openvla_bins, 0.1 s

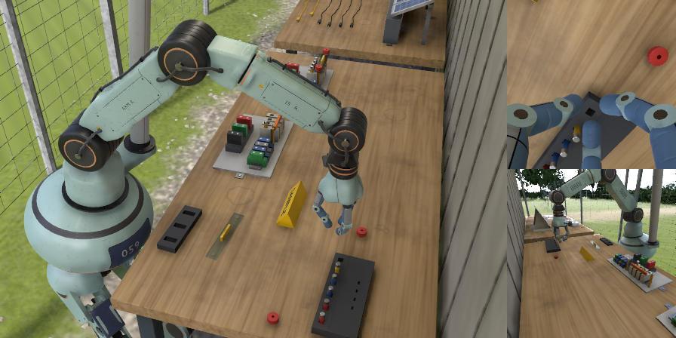R 189 124 1238, 0 80 60, 96 16 -22, 19, tips 0 -18 147, 15 9 146, -15 9 146. Base. Camera 935, 0 -80 -60

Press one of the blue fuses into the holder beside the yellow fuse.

126 142 113 128 131 130 34 128 128 128 128 128 128 128 128 128 128 128 128
